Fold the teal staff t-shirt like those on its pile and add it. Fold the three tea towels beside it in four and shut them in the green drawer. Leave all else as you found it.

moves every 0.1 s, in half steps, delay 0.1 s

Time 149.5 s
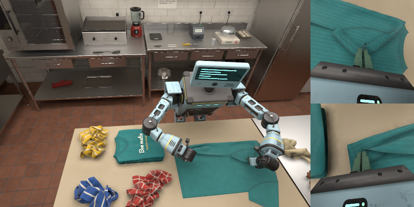C542 R551790445493579561599500511003e495736458 L669788430493579561599500511004e698729468

R494502506 L499508501
R489502500500500500533 L500504500500500500531
R486500498
R486500498
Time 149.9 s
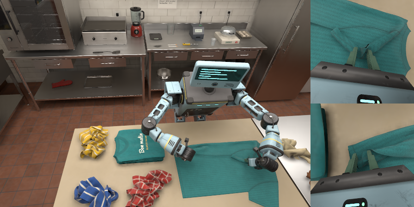C542 R550791447493579561599500511037e494737458 L669790431493579561599500510036e698730468

R491500497
hold
R500500500
hold
hold
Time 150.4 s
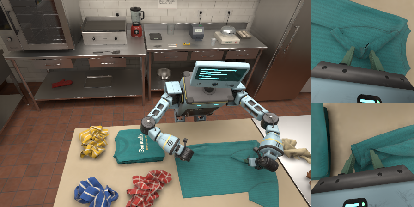C542 R548791446493579561599500511045e492737459 L669790431493579561599500511045e698730468

hold
R501488490 L501488487
R504476479e510476493 L502476474
R505464463496500499500e517460488 L503464467496500499500
R506456453493500499500e522452488 L505458466490500499500
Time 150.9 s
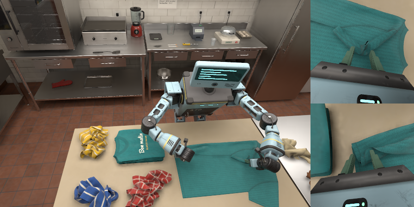C542 R548788443493579561599500511045e494734458 L669786427493579561599500511045e695730467

R507454449483500498500e514458494 L505454472482500499500
R506458448473500496497e507462498 L507460479474500498497
R506462450470500497497 L507464484472500495497
R507458449470500497500 L502460483470500497500
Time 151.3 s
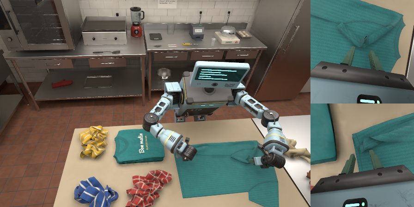C542 R549777431495587548599500511042e497726457 L670776421495587548599500511042e695724467

R504466452470500497500 L502470486470500497500
R506464450470500497500 L502466486470500497500
R506466453470500497500 L503468489472500498500
R506468456470500497500 L504470487470500497500
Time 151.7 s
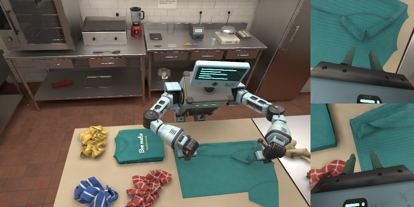C542 R550770421497596528599500511042e497720458 L671769418497596527599500511042e703715472

R505472457470500497500 L504474490470500497500
R505474460470500497500 L503476491472500498500
R503480467476500496500 L501482493476500499500
R502486480483500498500 L501488496484500499500
